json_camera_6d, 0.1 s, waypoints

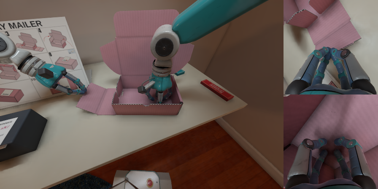R 67 15 395, 4 69 72, 2 -72 69, 26, tips 0 -21 124, 20 0 124, 0 19 124, -21 0 124. L -237 -16 374, 61 48 63, 14 72 -68, 0, tips 0 6 124, 7 0 125, 0 -6 125, -8 0 125. Base. Head 2 46. Camera 313, -3 -69 -72
{"right": {"position": [0.067, 0.015, 0.395], "rotation": [-0.999, 0.015, 0.041, 0.018, -0.721, 0.693], "gripper": 0.026, "thumb": [0.000, -0.021, 0.124], "index": [0.020, 0.000, 0.124], "middle": [0.000, 0.019, 0.124], "ring": [-0.021, 0.000, 0.124]}, "left": {"position": [-0.237, -0.016, 0.374], "rotation": [0.776, -0.509, -0.372, 0.143, 0.717, -0.683], "gripper": 0.000, "thumb": [0.000, 0.006, 0.124], "index": [0.007, 0.000, 0.125], "middle": [0.000, -0.006, 0.125], "ring": [-0.008, 0.000, 0.125]}, "base": [0.000, 0.000, 0.000], "head": [0.039, 0.799]}

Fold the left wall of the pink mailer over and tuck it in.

{"right": {"position": [0.067, 0.028, 0.403], "rotation": [-0.999, 0.011, 0.032, 0.014, -0.715, 0.699], "gripper": 0.042, "thumb": [0.000, -0.027, 0.126], "index": [0.028, 0.000, 0.126], "middle": [0.000, 0.027, 0.126], "ring": [-0.023, 0.000, 0.126]}, "left": {"position": [-0.226, -0.016, 0.374], "rotation": [0.768, -0.516, -0.379, 0.138, 0.711, -0.689], "gripper": 0.001, "thumb": [0.000, 0.001, 0.121], "index": [-0.003, 0.000, 0.120], "middle": [0.000, 0.002, 0.120], "ring": [0.002, 0.000, 0.120]}, "base": [0.000, 0.000, 0.000], "head": [0.034, 0.797]}
